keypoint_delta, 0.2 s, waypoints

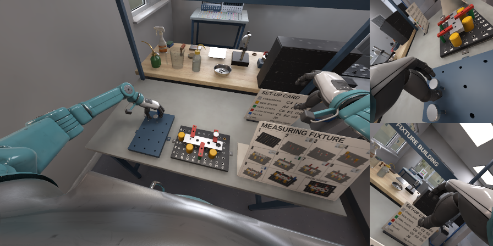R 378 275 322, 14 83 54, 20 -56 80, 65, tips 15 6 125, 24 87 125, 7 87 126. L -174 575 476, 0 100 0, -96 0 -27, 41, tips 16 -19 124, 24 -75 126, 7 -75 125. Base. Head 14 53. Camera 660, 0 80 60, 100 0 0

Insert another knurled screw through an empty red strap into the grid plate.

R500500502499503493501500501t500500500i500500500m500500500 L500500500511500503490500497t499494500i500506500m500505500 B500500500
